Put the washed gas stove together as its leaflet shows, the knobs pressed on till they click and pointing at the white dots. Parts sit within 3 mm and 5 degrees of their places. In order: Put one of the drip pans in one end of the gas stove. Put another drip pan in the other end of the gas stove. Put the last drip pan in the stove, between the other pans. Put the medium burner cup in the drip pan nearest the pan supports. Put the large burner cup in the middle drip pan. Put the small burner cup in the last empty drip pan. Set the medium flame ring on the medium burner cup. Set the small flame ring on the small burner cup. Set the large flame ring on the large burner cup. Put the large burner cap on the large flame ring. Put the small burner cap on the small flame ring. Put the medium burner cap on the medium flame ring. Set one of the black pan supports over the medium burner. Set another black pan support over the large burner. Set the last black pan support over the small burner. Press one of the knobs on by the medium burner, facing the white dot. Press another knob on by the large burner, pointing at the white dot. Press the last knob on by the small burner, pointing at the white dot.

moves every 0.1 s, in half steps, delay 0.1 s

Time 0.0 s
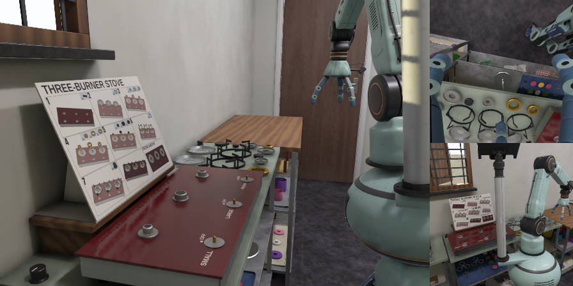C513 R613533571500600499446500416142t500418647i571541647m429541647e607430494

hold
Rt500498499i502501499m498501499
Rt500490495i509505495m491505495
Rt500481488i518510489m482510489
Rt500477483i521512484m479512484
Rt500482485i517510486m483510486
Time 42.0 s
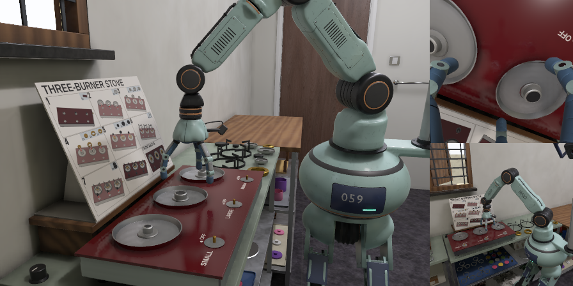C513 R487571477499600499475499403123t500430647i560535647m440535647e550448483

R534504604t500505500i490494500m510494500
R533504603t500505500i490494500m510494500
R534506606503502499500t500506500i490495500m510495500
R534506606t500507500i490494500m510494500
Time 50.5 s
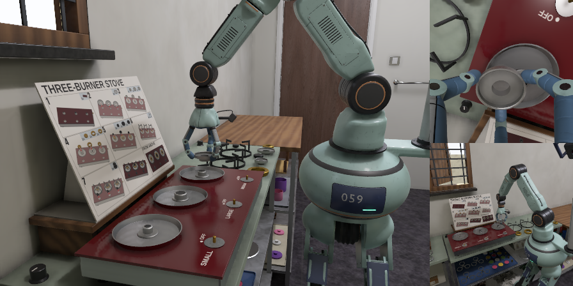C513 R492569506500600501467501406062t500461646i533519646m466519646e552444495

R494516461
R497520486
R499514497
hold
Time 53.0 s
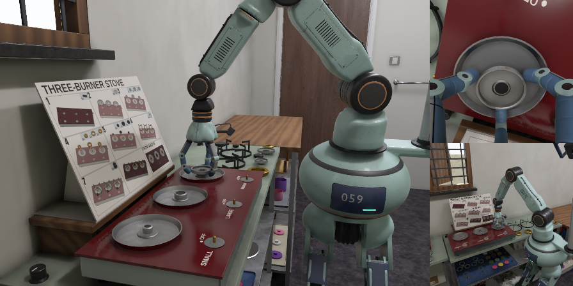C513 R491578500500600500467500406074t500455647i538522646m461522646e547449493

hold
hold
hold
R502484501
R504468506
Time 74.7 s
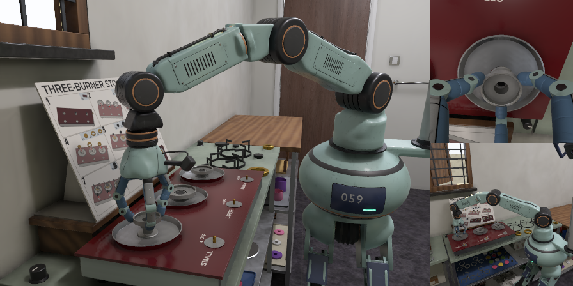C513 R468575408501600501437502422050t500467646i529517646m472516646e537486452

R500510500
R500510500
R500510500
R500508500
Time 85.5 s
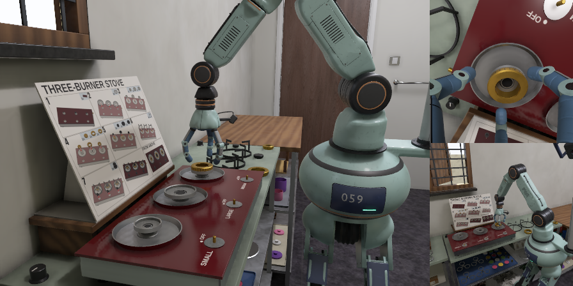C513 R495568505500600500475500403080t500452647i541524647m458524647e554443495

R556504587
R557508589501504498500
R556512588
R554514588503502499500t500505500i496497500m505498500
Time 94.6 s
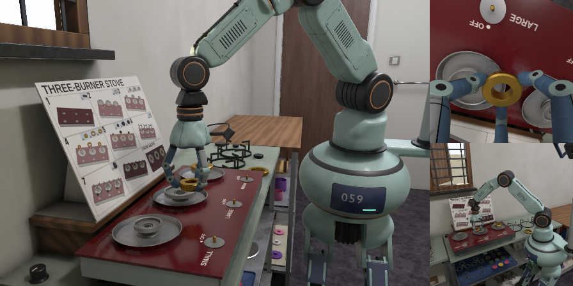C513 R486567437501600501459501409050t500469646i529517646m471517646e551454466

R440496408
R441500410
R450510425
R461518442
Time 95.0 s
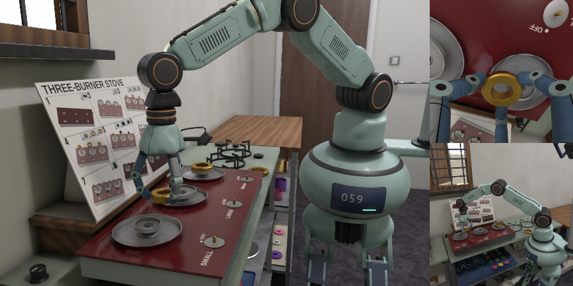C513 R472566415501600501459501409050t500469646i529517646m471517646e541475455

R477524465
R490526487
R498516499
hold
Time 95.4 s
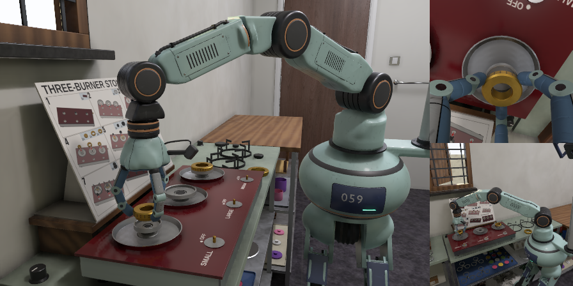C513 R468570408501600500459500409050t500469646i529517646m471517646e539483452

hold
hold
R499502502
R499504502
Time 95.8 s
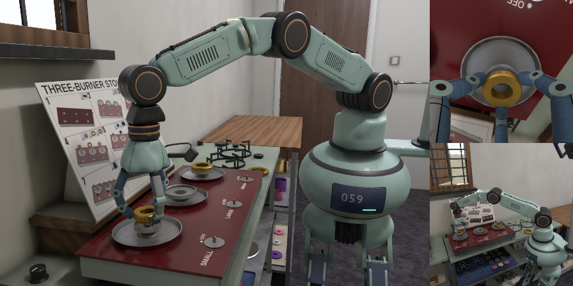C513 R468571408500600500459500409050t500469646i529517646m471517646e539483452

R500504500
R500504500
R500506500
R500508500
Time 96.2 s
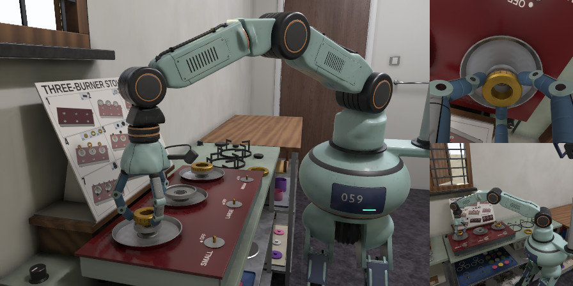C513 R468572409500600500459500409050t500469646i529517646m471517646e538483452

R500510500
R500508500
R500506500
R500504500t500510497i488493496m513493496
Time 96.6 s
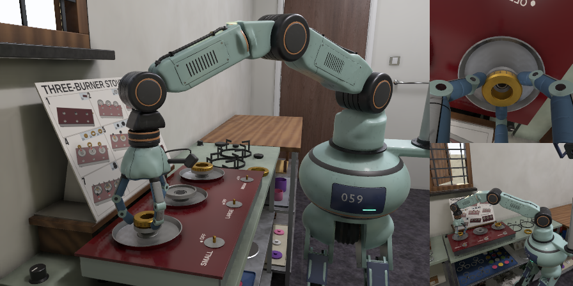C513 R468575409500600500459500409050t500469646i529517646m471517646e538484452

R500502500t500503499i496498499m505498499
Rt500499500i501500500m499501500
Rt500497500i502501500m497501500
Rt500495500i504502500m496502500
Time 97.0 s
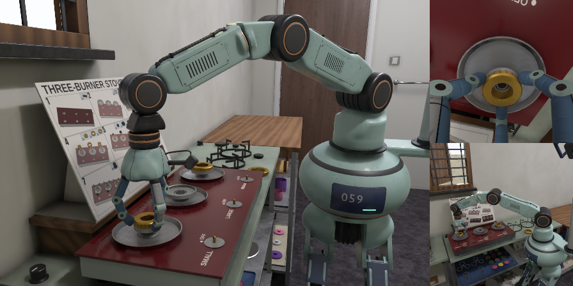C513 R468575409500600500459500409052t500468647i530517647m470518646e538484452

Rt500490500i507504500m493504500
Rt500493500i505503500m496502500
hold
hold
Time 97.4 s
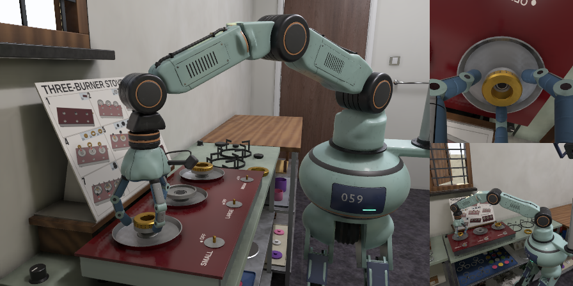C513 R468575409500600500459500409067t500458647i536521647m464521646e538484452

hold
R500484500
R502468505
R518462526
R535466548t500494500i505503500m495503500
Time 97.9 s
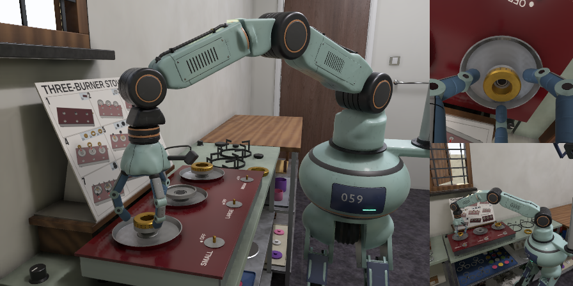C513 R468571410500600500459500409067t500458647i536521647m464521646e540478454

R550474569t500487500i511506500m489507500
R560488584
R561498591i507504500
R561504591
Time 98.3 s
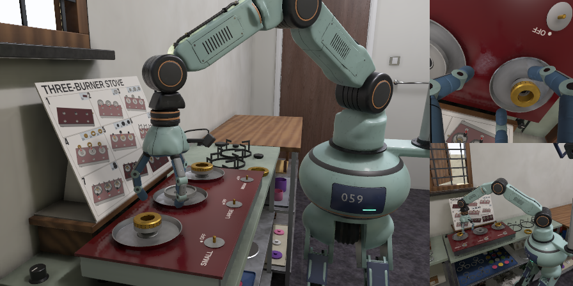C513 R478566423500600499459499409087t500448647i544525647m456526647e546463460

R561508591
R559508592
R556508593
R556508593
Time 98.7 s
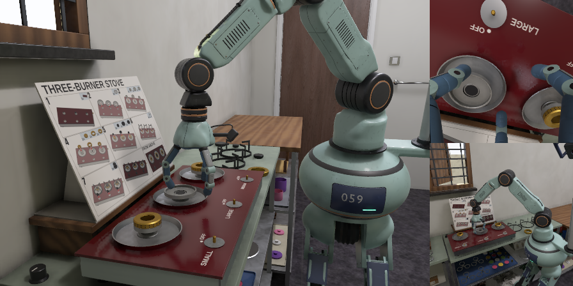C513 R492568446500600499459499409092t500446647i547527647m453527646e556448471

R556508593
R555508595
R551508595
R551508595
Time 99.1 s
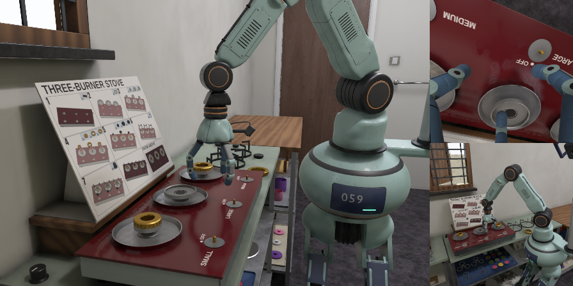C513 R504570467500600499459499409092t500446647i547527647m453527646e562441479

R550508597
R548508596
R547508598
R547508600
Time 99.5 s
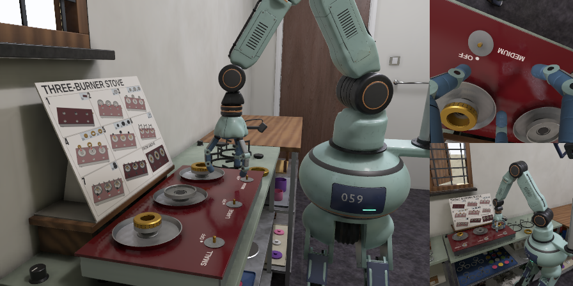C513 R514571485500600499459499409092t500446647i547527647m453527646e564437486

R545508599
R544510601
R542510600
R540508600504500500500
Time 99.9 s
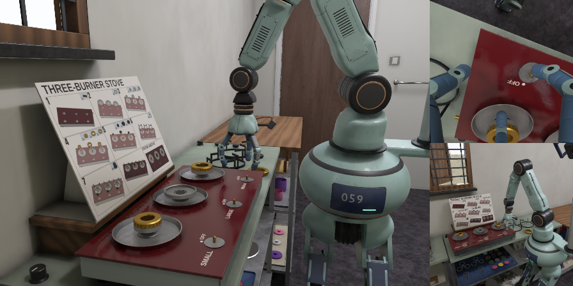C513 R525573510500600499459499409092t500446647i547527647m453527646e566435498

R539508603
R539510603
R538510605
R534512604
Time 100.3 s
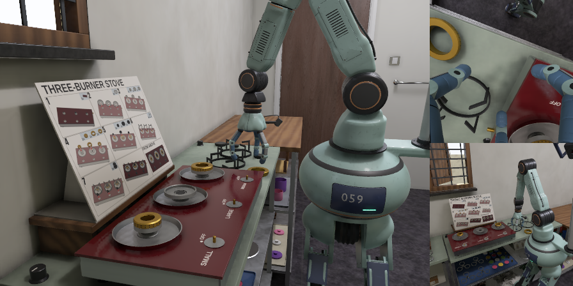C513 R532575529500600499459499409092t500446647i547527647m453527646e566435507

R533522603
R530530598
R523542578
R515550555
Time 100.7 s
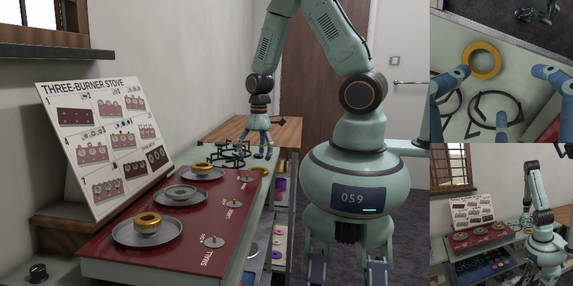C513 R540579551500600499459499409092t500446647i547527647m453527646e565438522

R506546528
R500534511
R499518502
hold
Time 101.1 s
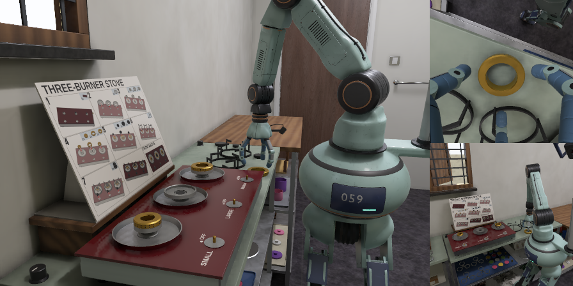C513 R542589558500600500459500409092t500446647i547527647m453527646e559445532

hold
hold
R500510500
R500520500
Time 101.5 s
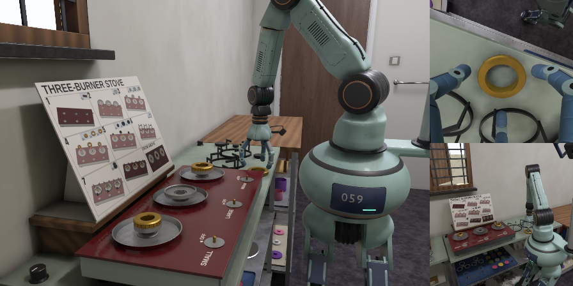C513 R542590558500600500459500409092t500446647i547527647m453527646e558445533

R500528500
R500530500t500505500i496498500m504497500
R500524500
R500516500t500505500i496498500m504497500
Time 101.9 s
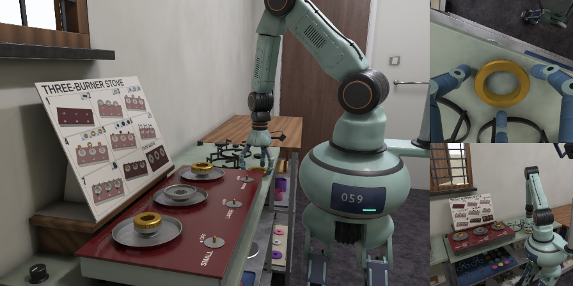C513 R542596558500600500459500409086t500449647i544526647m456526646e555450536

R500508500t500505500i496498500m504497500
Rt500505500i496498500m504498500
Rt500505500i496497500m504498500
R500500500t500501500i496497500m500501500
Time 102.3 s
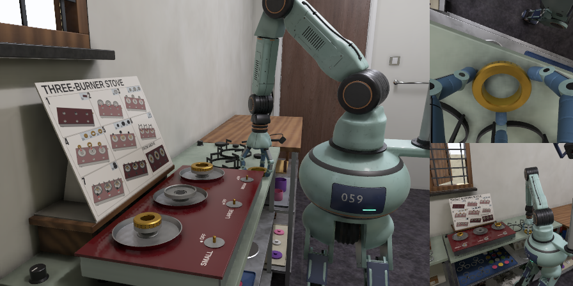C513 R542597558500600500459500409078t500454647i541523647m458524647e554450536

Rt500503500i496497500m505498500
Rt500509498i489494498m512493498
R500498500t500514497i483490496m519489496
R500484500t500514497i482490496
R501464498
R500438489
R499418476
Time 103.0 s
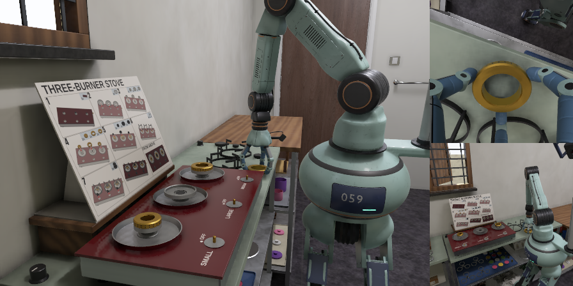C513 R542591558500600500459500409075t500455646i540523647m460523646e559445532

R496420449
R491432424
R485452408
R479470399
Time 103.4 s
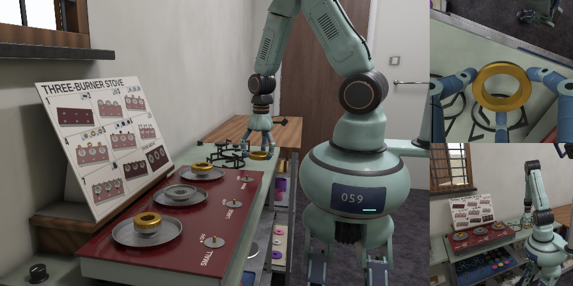C513 R541577548500600501459501409075t500455646i540523647m459523646e567436519

R474482397
R468488395
R463492397
R458494398
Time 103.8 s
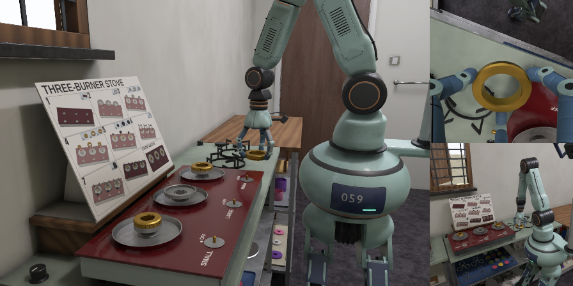C513 R535572523500600502459502409075t500455646i540523647m459523646e571433501

R454494403
R449492405
R443492405
R438494407496500500500
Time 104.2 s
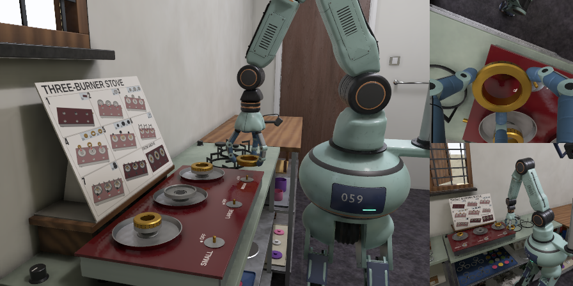C513 R525570503500600502459502409075t500455646i540523647m459523646e569434491

R434494410
R431492413
R430492417
R424494419
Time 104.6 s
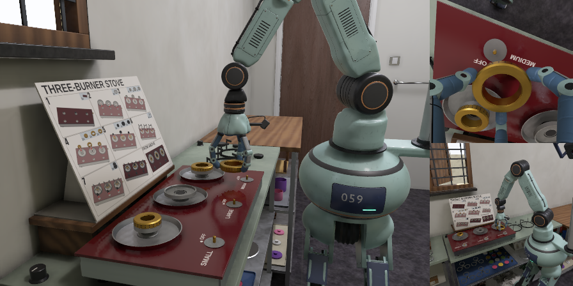C513 R511569483500600501459501409075t500456646i540523647m459523646e564438484

R421494422
R420494426
R420494430
R421496433
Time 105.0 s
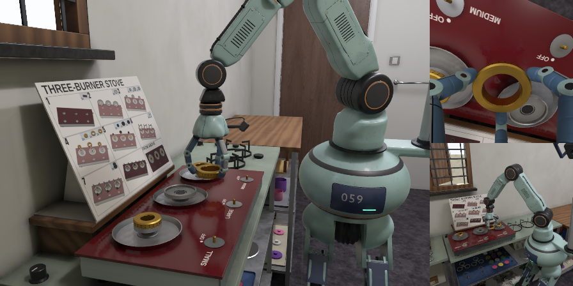C513 R494568467501600501459501409075t500456646i540523647m459523646e555446477

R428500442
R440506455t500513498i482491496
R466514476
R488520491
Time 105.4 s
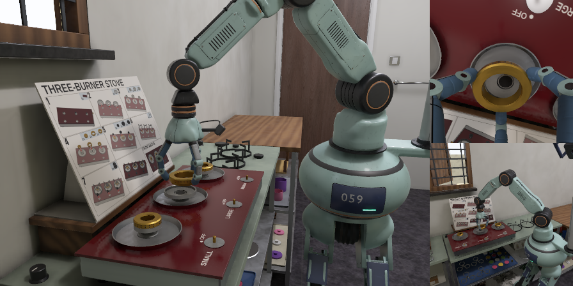C513 R480569455501600500459501409075t500456646i540523647m459522646e547454473

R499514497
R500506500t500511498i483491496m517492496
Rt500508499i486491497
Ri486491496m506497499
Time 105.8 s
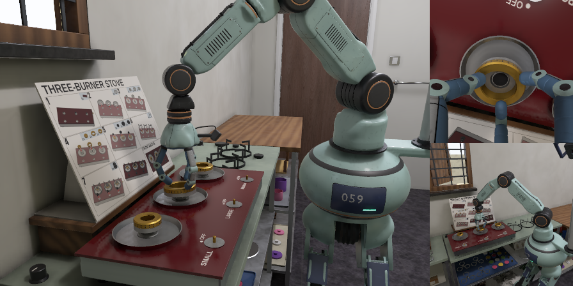C513 R480571454500600500459500409044t500471644i530518645m478512642e546455472

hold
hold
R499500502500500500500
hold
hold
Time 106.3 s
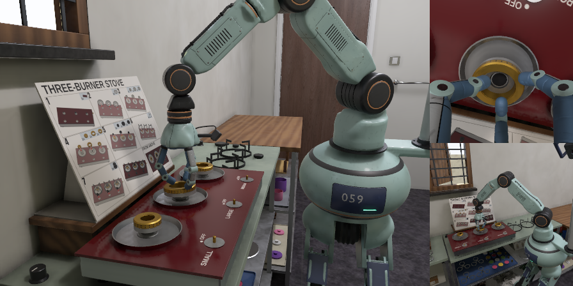C513 R480571453501600499459499409037t500475643i528517645m482510642e547455473

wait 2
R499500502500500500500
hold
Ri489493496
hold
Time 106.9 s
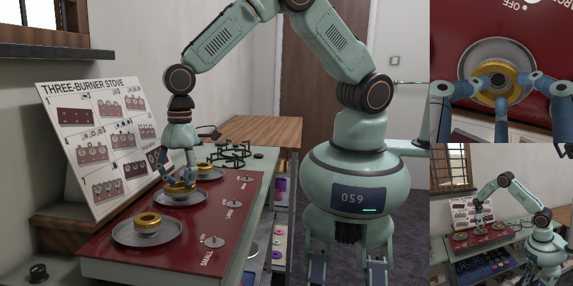C513 R480571453501600499459499409036t500475643i527516645m482510642e547455472

hold
Rt500494501i496497498m494503502
Rt500482503i508504501m482510505
Rt500473503i518510502m473516505
R499500502t500477502i520511502m476514503
Ri514508500
